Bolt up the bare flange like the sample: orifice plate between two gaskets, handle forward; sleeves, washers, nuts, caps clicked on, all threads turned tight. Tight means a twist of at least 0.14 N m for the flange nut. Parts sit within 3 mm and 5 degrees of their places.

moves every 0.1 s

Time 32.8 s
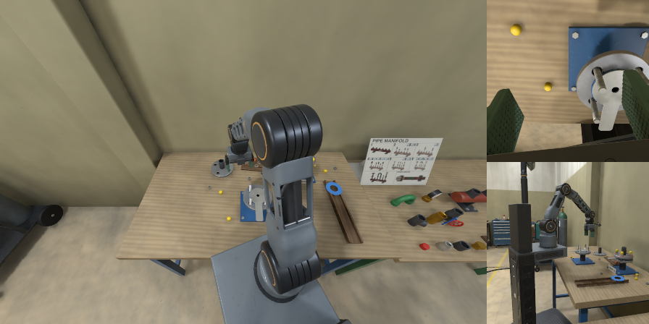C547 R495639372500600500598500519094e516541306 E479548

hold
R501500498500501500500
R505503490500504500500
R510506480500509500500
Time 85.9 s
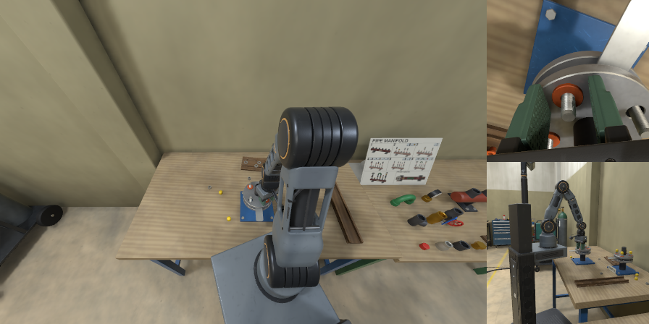C547 R525662342500600500413500450039e526538301 E479548

R500492500500499500500
R500479500500497500500
R501464503500493500500
R502452509500489500500
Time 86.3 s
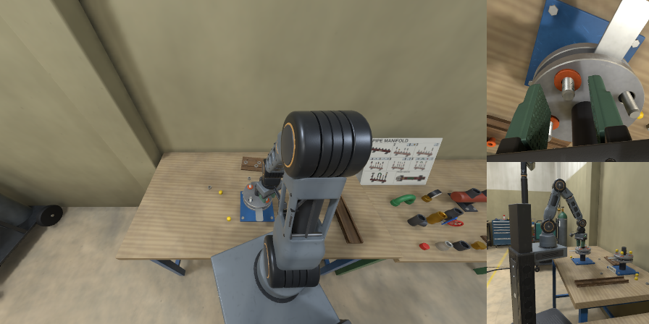C547 R525654343500600500416500446039e526536292 E479548

R505455523500487500500
R509470541500486500500
R513491555499486500500
R514509560500485500500
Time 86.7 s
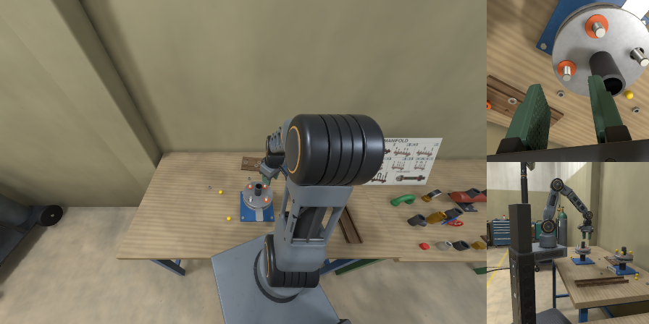C547 R529640358500600500428500431039e527536293 E479548

R513520559500485500500
R513525558500485500500
R514527558501486500500
R514528557501486500500
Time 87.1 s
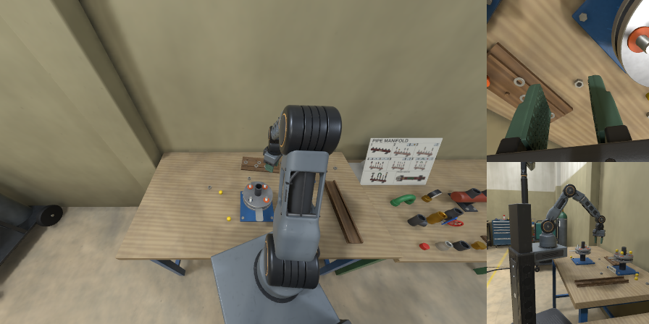C547 R533648379500600499443499418039e530547317 E479548

R513527556501485500500
R513528557501485500500
R513528557501485500500
R513529557501486500500
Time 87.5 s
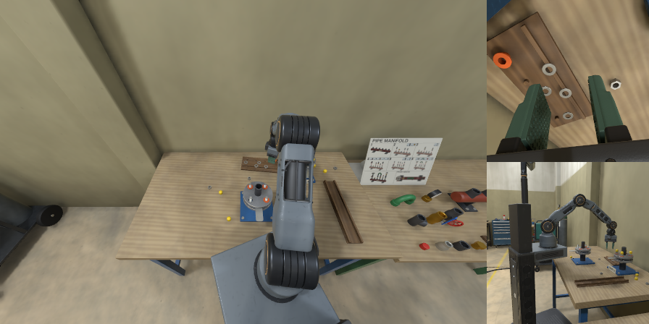C547 R540661406500600499464499407039e533565336 E479548

R512531553501486500500
R511533548501487500500
R508531536501490500500
R505525521501495500500
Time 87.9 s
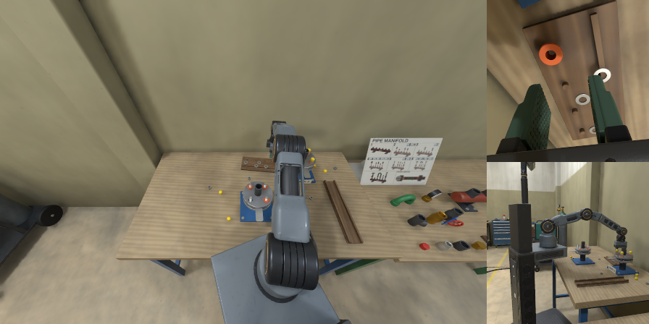C547 R545673425500600499481499402039e536591348 E479548

R502518510
R500511504
R500506502
hold
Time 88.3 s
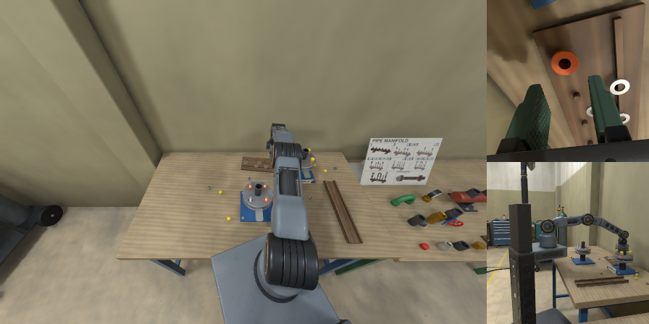C547 R545678428500600500482500402039e536599350 E479548

hold
hold
R505508499
R510516498
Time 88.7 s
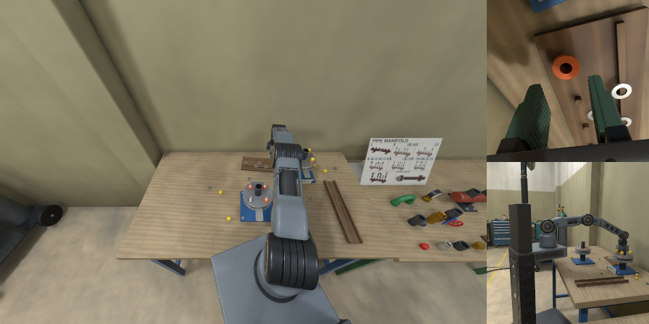C547 R547681428500600500482500402039e537600350 E479548

R510519498
R506515499
R502511499
R500507500
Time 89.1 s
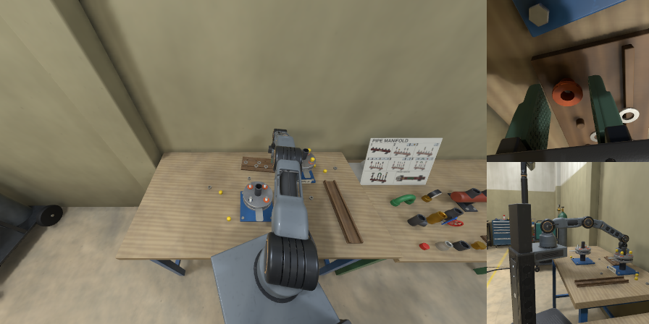C547 R549686427500600500482500402039e538604350 E479548

R500503500
R500501500
hold
hold
R500500500500500500461
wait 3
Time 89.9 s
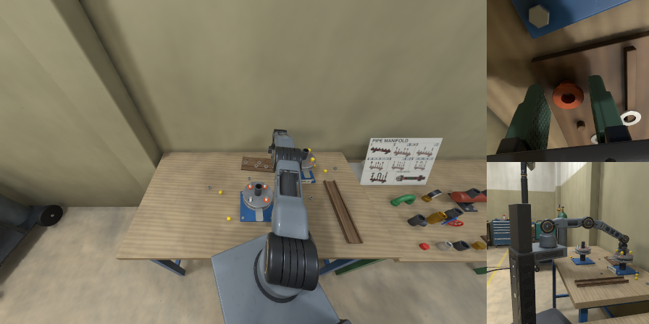C547 R549687427500600500482500402039e538605350 E479548

hold
hold
hold
hold
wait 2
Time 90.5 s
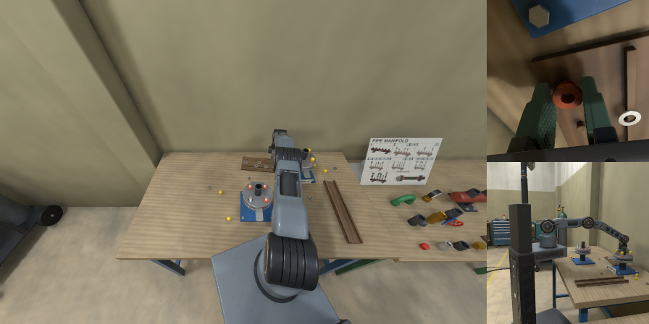C547 R549687427500600500482500402027e538605350 E479548

R500487500
R498474498500499500500
R492468485500496500500
R486472470500492500500
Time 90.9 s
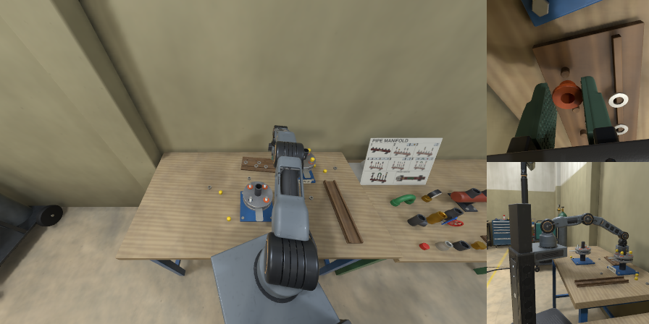C547 R548680427500600500483500401027e537595349 E479548

R481471460500489500500
R478470454500488500500
R477469452499488500500
R477470452499488500500
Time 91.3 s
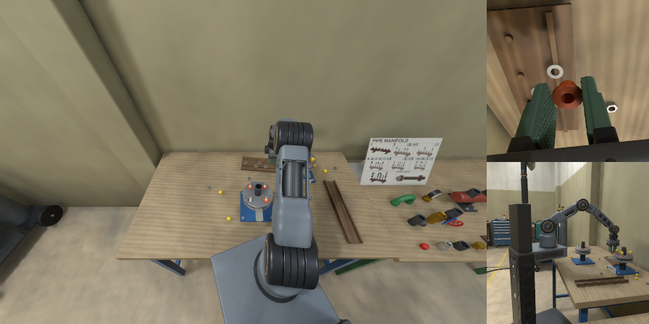C547 R539666407500600501501501400027e533568338 E479548

R477470452499487500500
R477470452499487500500
R477469452499488500500
R477470452499488500500
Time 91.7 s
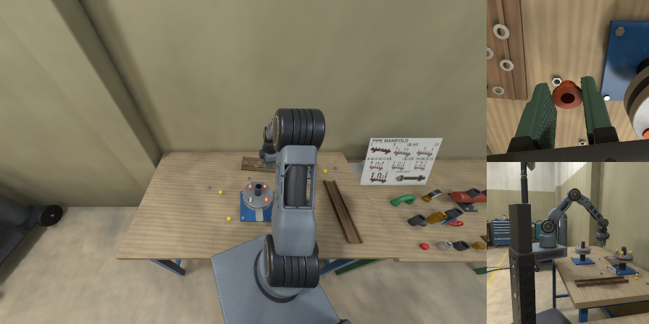C547 R529654387500600501520500402027e528550321 E479548

R477470453499487501500
R477470453499487501500
R476470452499487500500
R476472451500487500500
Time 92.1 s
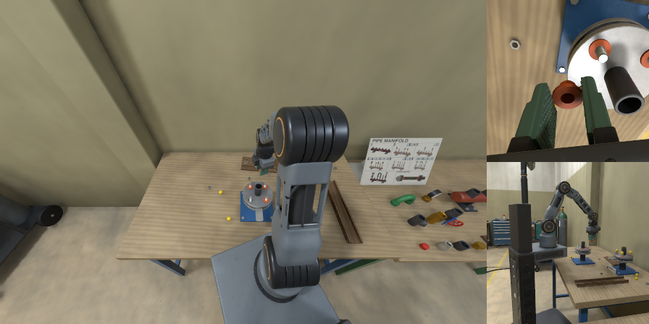C547 R519641366500600500538500407027e524538301 E479548

R476479450500488500500
R475489449499488500500
R479509458499488500500
R485527471499489501500
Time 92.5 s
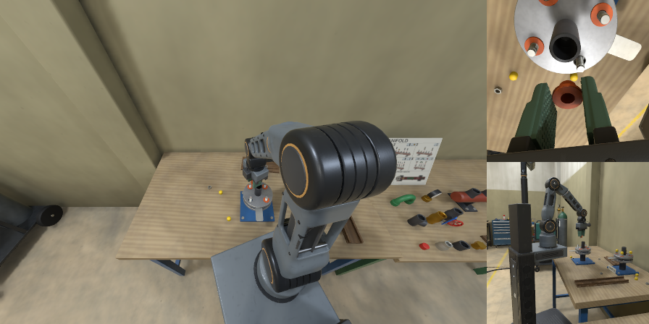C547 R510636348501600501552500414027e524534283 E479548

R492531485499492501500
R497523494499495500500
R499514498500497500500
R500508500
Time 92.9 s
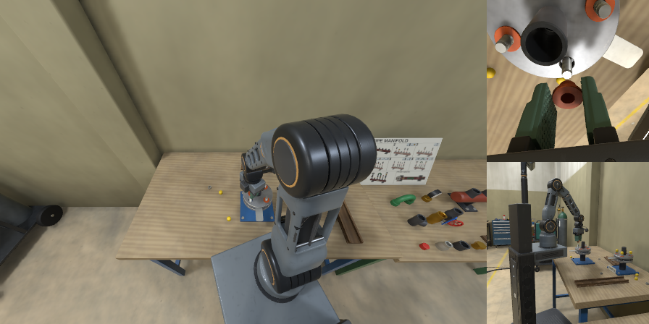C547 R507648342500600500561500421027e522535288 E479548

hold
R500501500
R500500500
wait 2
R500501500
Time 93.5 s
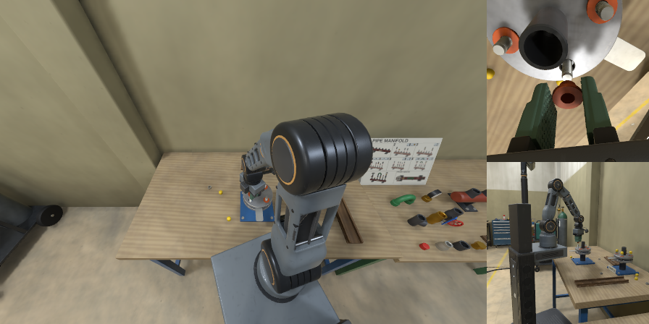C547 R507649342500600500561500421027e522535289 E479548

R500504500
R500506500
R500506500
R500506500
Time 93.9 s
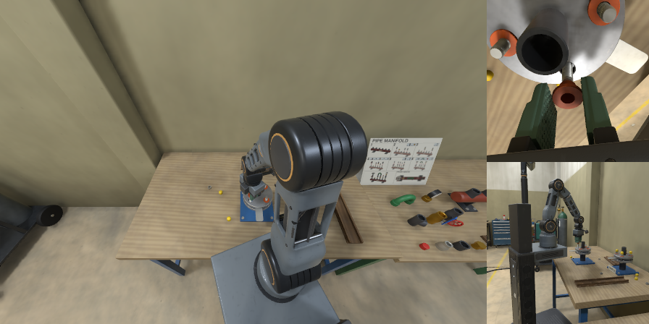C547 R507651342500600500561500421027e522536290 E479548

R500506500
R500506500
R500505500
R500505500
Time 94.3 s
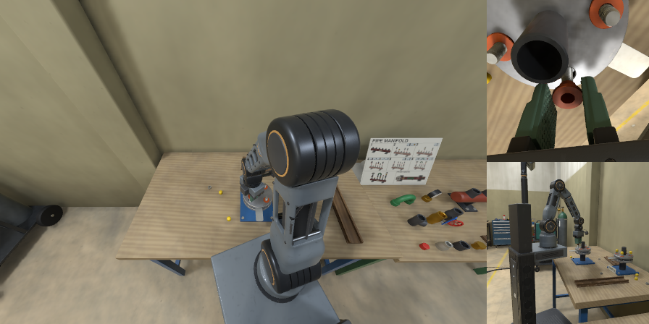C547 R507653342500600500561500421027e521536293 E479548

R500506500
R500506500
R500506500
R500506500
